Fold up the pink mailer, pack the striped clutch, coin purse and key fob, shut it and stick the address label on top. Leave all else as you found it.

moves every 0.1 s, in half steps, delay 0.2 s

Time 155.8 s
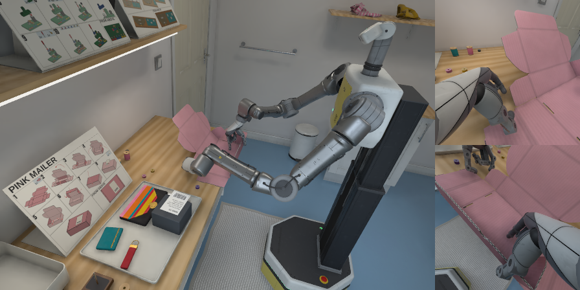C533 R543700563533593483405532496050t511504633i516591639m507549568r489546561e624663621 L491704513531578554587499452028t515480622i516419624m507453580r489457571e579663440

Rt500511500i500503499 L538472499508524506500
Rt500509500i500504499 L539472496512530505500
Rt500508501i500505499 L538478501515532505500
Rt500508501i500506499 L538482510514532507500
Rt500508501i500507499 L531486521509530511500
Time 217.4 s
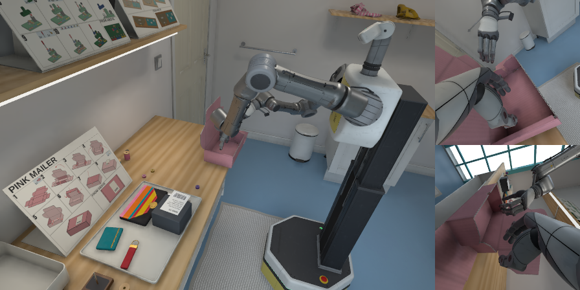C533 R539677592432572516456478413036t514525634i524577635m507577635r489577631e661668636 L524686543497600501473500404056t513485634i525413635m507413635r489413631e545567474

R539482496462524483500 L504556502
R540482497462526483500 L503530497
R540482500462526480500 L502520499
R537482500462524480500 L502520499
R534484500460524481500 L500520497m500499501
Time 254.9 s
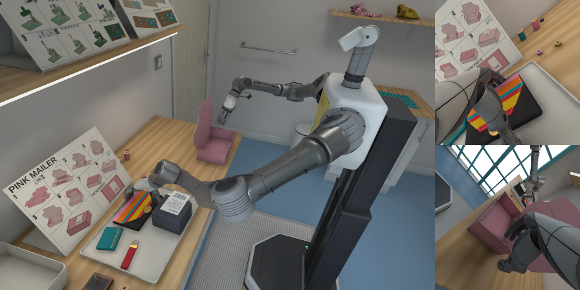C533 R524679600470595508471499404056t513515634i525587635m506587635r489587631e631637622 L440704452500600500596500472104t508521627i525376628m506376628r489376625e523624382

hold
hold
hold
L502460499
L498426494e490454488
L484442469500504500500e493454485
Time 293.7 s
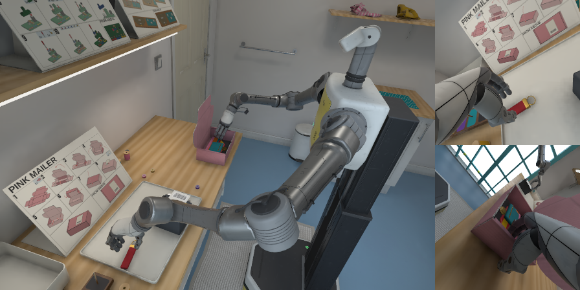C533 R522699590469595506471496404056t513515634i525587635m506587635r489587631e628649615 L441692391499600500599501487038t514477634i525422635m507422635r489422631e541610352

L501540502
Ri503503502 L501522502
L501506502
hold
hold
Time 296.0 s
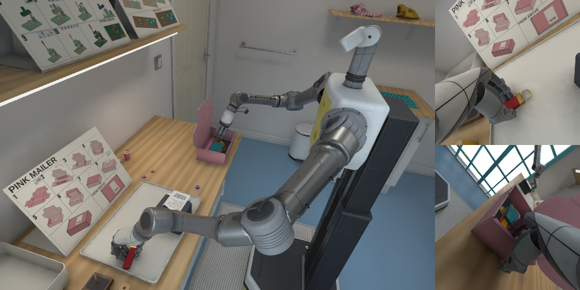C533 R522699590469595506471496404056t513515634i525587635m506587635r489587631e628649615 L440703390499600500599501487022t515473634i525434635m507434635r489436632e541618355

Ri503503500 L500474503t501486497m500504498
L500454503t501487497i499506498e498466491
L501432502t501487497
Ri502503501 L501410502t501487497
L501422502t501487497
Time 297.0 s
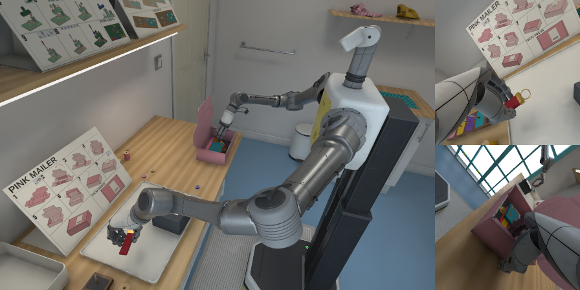C533 R522699590469595506471496404056t513515634i525587635m506587635r489587631e628649615 L440683390499600500599501487022t515472634i524434635m507434635r489436632e542605350

Lt501487497
L501496502t501487497
Lt501487497
Lt501487497
Lt501487497
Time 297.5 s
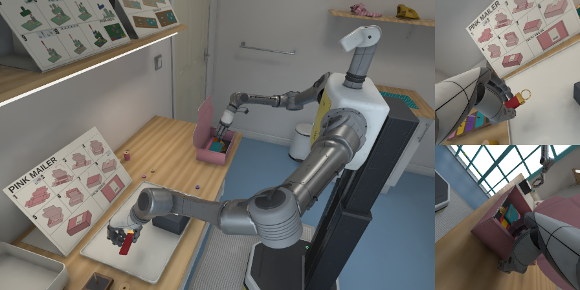C533 R522699590469595506471496404056t513515634i525586636m506587635r489587631e628649615 L440683390499600500599501487022t515472634i525434636m507434635r489436632e542605350

Ri503504500 Lt501487497m499505499
L504494507t501487497
L521476537t501487497i499506498
L543456568500502500500t501487497
L553454583500504500500t500487497m500505498
L554462588t500487497e496486501
L557482594499504498500t500487497
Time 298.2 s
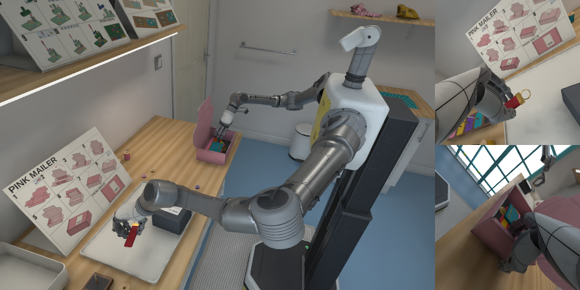C533 R522699590469595506471496404056t513515634i525586635m506587635r489587631e628649615 L445679398499600500599501487021t515472634i525434635m506434636r489437631e543603349

L558494595t500487497
Ri502503501 L559500597502504499500t500487497
L559500597502504499500t500487497
L559500597500504497500t500487497
L558500595499504498500t500487497e469530537
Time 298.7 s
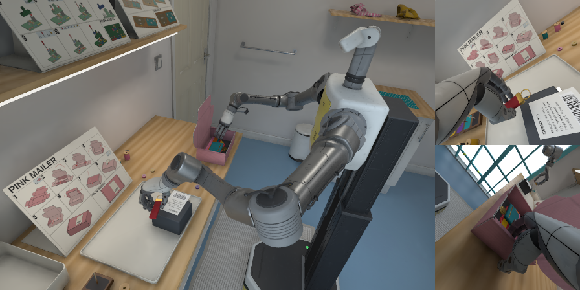C533 R522699590469595506471496404056t513515634i525587635m506587635r489587631e628649615 L460673422498600500599502484021t515472634i525434635m506434636r489437631e542604350

L558502595500504500500t500487497e469532540
L558500595500504500500t500487497e467534544
L558500595500504497500t500487497e463536553
L558500595t500487497m500505497e463540561
L558500595500504500500t500487497e464542568
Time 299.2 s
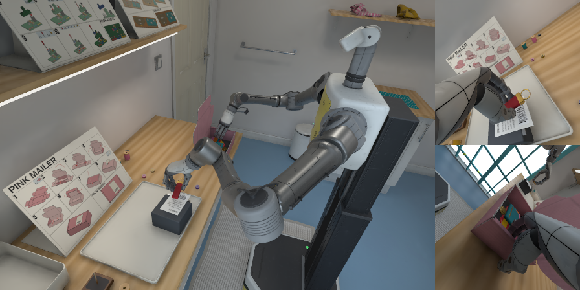C533 R522699590469595506471496404056t513515634i525587635m506587635r489587631e628649615 L476674448498600500598502481021t515472634i525434635m506434636r489437631e534613360

L558500595t500487497e463540574
L560500594499504498500t500487497
L558500595499504498500t500487497
L558500595500504500500t500487497
L560500594500504500500t500487497e474530596
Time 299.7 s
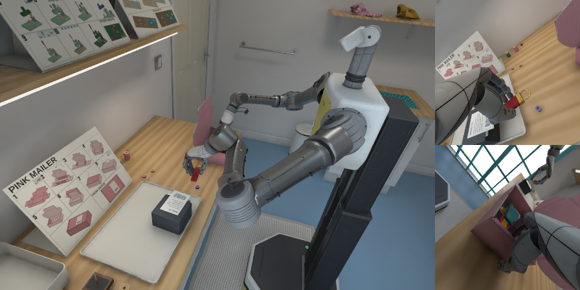C533 R522699590469595506471496404056t513515634i525587635m506587635r489587631e628649615 L492674474499600500598501478021t515472634i525434635m507434635r489437631e524624379

L558498592t500487497e478524600
L557498594500504497500t500487497e484524604
L551500596t500487497e489522607
L542502598500504500500t499487497e495516607
Ri502502501 L525504603t499487497e500510608
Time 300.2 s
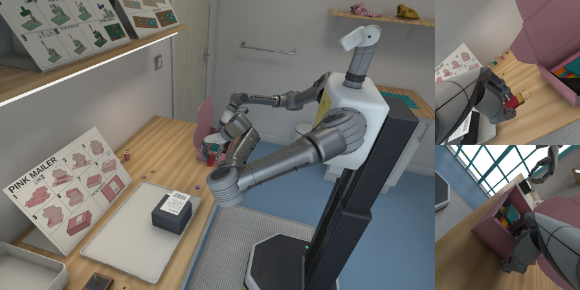C533 R522699590469595506471496404056t513515634i525588635m506587635r489587631e628649615 L508674500499600500597501475021t515472634i525434635m507434635r489437631e518633406

Ri502501500 L509506606t499487497e503504608
L503508608t499487497e508500604
L502508607t499487497e514496602
L498510608t499487497m500506498e518492601
L493514606t499487497e523492594
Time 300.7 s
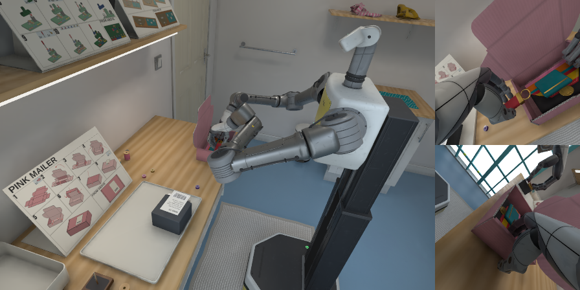C533 R522699590469595505471496404057t513515634i525588635m506587635r489587631e628649615 L515675528499600499596500473021t515472634i525434635m507434635r489437631e518635436

Ri502500502 L488526597t499487497e528494587
L485538584t499487497e530500572
L491544548t499487497e525512542
Ri503499501 L498546513t499487497e515518511
L499546496t499487497
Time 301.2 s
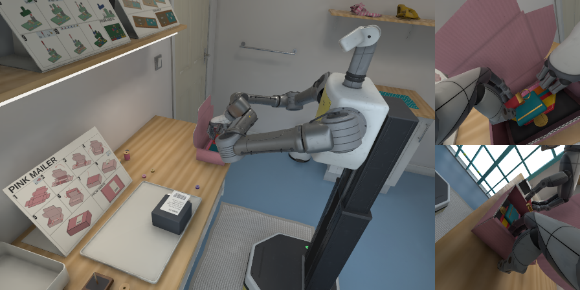C533 R522699591469595505471496404057t513515634i525588636m506587635r489587631e628649615 L513681556500600499596500473021t515472634i525434635m507434635r489437631e525633461

L500544494t499487497
Ri502499500 L502538499t499487497
Ri502500500 L500528500t499487497
L500516497t499487497
Lt499487497
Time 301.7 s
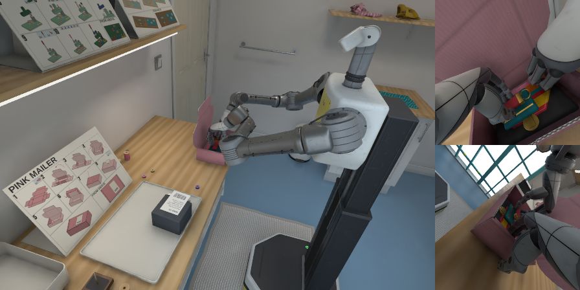C533 R522699590469595505471496404056t513515634i525587636m506587635r489587631e628649615 L513693558499600500596501473021t515472634i525434635m507434635r489437631e529638462

Lt499487497
L499500498t499487497
Lt499487497m499506497
Ri502499501 Lt499487497
Lt499494499i500503499m500503499r500501500
Ri502498501 Lt500499500i500500501m501500500r500499500
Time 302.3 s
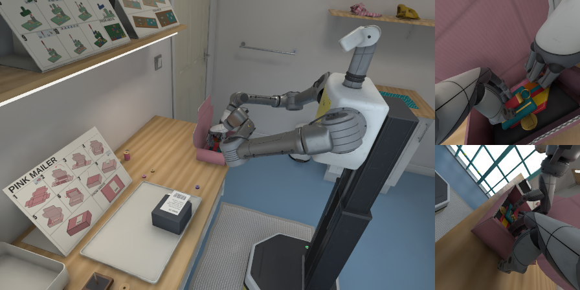C533 R522699590469595505471496404056t513515634i525587635m506587635r489587631e628649615 L513695558499600500596501473021t515472634i525434635m506435635r489437631e529640462

Lt500501500i500499500m501499500
Lm500499500r500499500
Lt500501500i500499500m500499500r500499500
Lt500501500i500498500m500499500r500498500
Lt499505500i500495500m500495500r500494500
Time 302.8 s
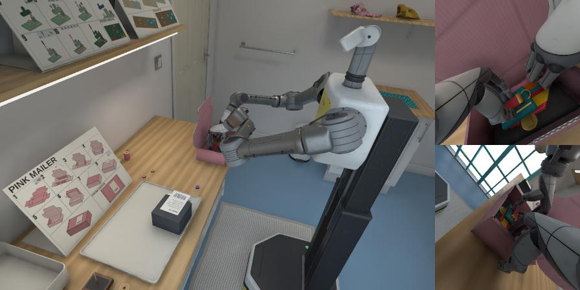C533 R522699590469595505471496404056t513515634i525587636m506587635r489587631e628649615 L513695558499600500596501473025t515474635i525432636m507433636r489436631e529640462

Lt499508499i500491499m500490499r500488500
Ri502498500 Lt499510499i500490500m499489500r500487500
Lr500490500
hold
Lt500498500m500499500
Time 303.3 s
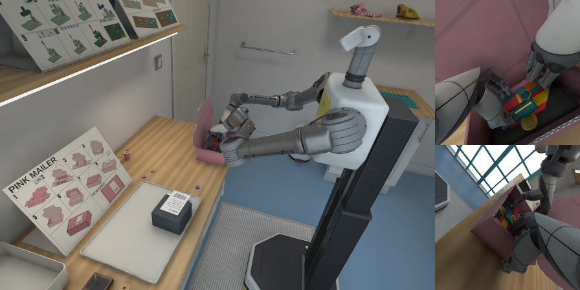C533 R522699590469595505471496404056t513515634i525587635m506587635r489587631e628649615 L513695558499600500596501473044t513482634i525422635m507422635r489423631e529640462

Lt501496501
Lt501495501
L500478497t501495500
L500440494t501495500e483474499
L504414489t500498500e476462497
L507406481e475462492
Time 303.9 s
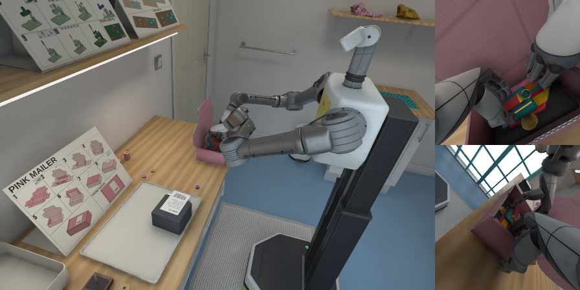C533 R522699590469595505471496404056t513515634i525587635m506587635r489587631e628649615 L513693558499600500596501473043t514480634i525420636m506420635r489420631e529639462

Ri501498501 L506428482t500501500e481472493
L503464492
hold
hold
hold
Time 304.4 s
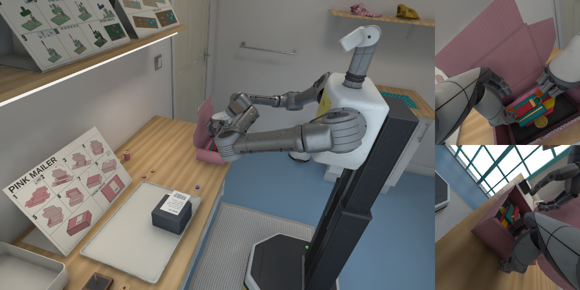C533 R522699590469595505471496404056t513515634i524587635m506587635r489587631e628649615 L514675554499600500596501473042t514478634i525420636m506420635r489420631e524631459

Ri502497501
L500500497
L498502494
hold
hold
hold
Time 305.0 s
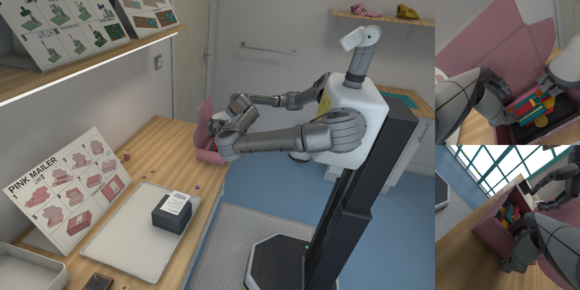C533 R522699590469595505471496404056t513515634i524587635m506587635r489587631e628649615 L514675554499600500596501473042t514479634i525420636m506420635r489420631e524632459

L517490483t500502500i500498500m500498500r500497500
Ri503498501 L531480465t499505500i500494500m500494500r500494500e487492479
L536476459t499506500i500493500m500493500r500493500e485488476
L530478455502498499500t499505500e486496472
L504490446513500494500r500498500
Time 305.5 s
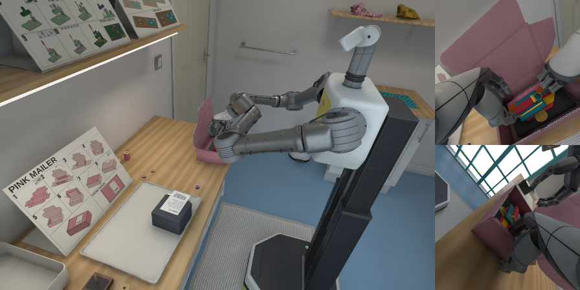C533 R522699590469595505471496404056t513515634i525587636m506587635r489587631e628649615 L518673551499600500596501473046t513480634i525418636m506418636r489417631e522631457

L475502434526500491500
L462508425533500490500
Ri502497500 L460508423533500490500e500532362
L462508425533500490500e512526363
L461508428533500490500e524526366
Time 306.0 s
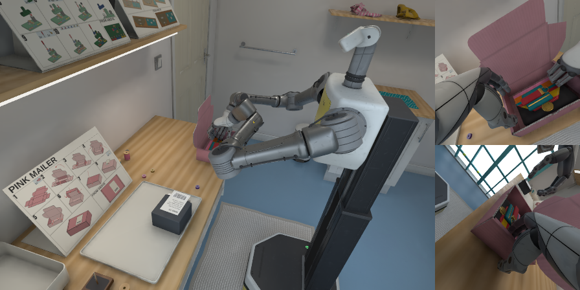C533 R522699590469595505471496404056t513515634i525587636m506587635r489587631e628649615 L517671536504598517596501474056t513485634i525413636m506413636r489412631e519637434

L463510429533500490500e534526368
Ri502498501 L461510430536500490500e542522374
L452508444536500490500
L439506463535500491500
Ri502499500 L423506487535498491500
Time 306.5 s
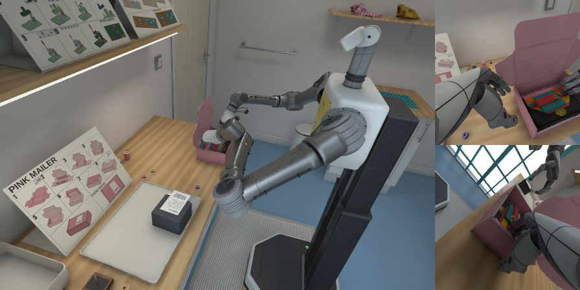C533 R522699590469595505471496404056t513515634i525586635m506587635r489587631e628649615 L507673517513587547596500473056t513485634i525413636m506413636r489412631e526643399

L412506508536498490500
L405504518532500491500
L405504521529498494500e488500526
L403502528525498495500e477492541
L409502536520498496500e473490555
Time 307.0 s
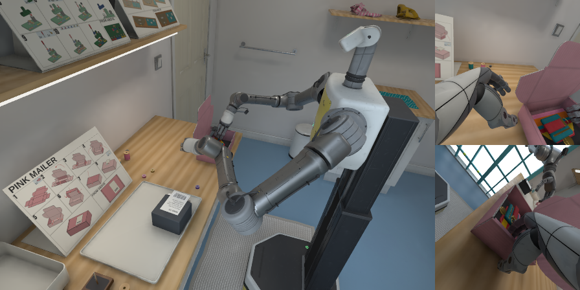C533 R522699590469595506471496404056t513515634i525587635m506587635r489587631e628649615 L486674516521567571596500473056t513485634i525413636m506413636r489412631e531646390

L450502549528498492500e496520556
Ri501499501 L496506554535498491500e524556553
L519506537525498495500
L527502516
Ri502499501 L533498498502498499500
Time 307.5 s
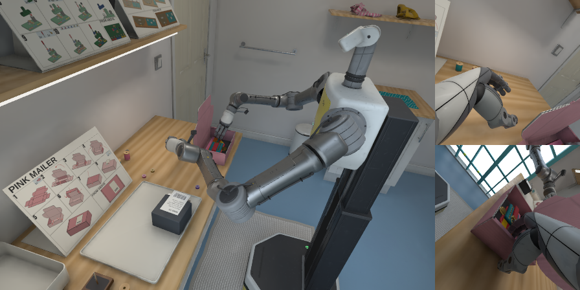C533 R522699590469595505471496404056t513515634i525586635m506587635r489587631e628649615 L470674526525545586596500473056t513485634i525413636m506413636r489412631e529648401

L539500487
L543502489
L546502495
L546502505
L544504515
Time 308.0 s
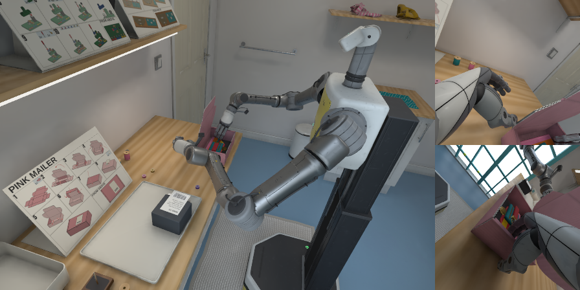C533 R522699590469595505471496404056t513515634i525587635m506587635r489587631e628649615 L479674526524541588597500474055t513484634i525413636m506413636r489412631e536657399

Ri502500501 L541502526t499504500
L533500535t499505500
L527498543t499506500
L519496547
L515494548e498510544
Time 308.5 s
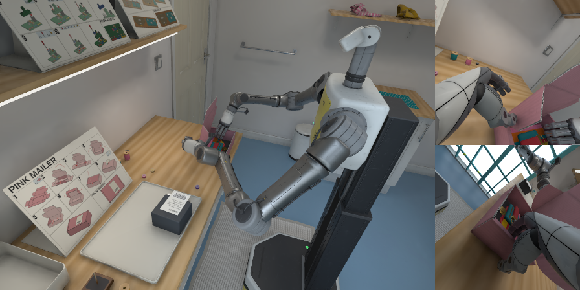C533 R522699590469595506471496404056t513515634i525586636m506587635r489587631e628649615 L489674530524541588596500474054t513483634i525413636m506413636r489412631e543664402

L511494546e496506541
L506496529e498504528
Le501502510
L500500503t500499500
hold
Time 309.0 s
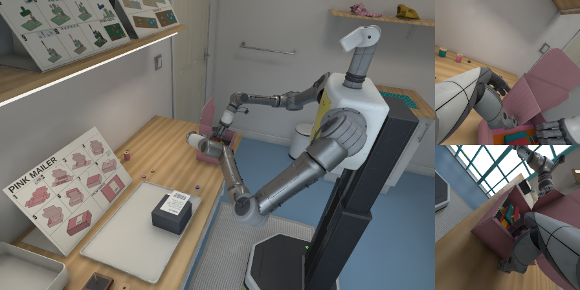C533 R522699590469595505471496404056t513515634i525587636m506587635r489587631e628649615 L493673541524541588596500473059t512488634i525413636m506413636r489412631e543667411

L501500502t500498500i500502500m500502500r500502500
Ri503500500 L504500505t501495500i500505500m500505500r500505500
L508500506t501495500i500505500m500505500r500505500
L511498509t500499500i500505500m500505500r500505500
Ri502500501 L511498509t500502500i500506500m500505500r500505500
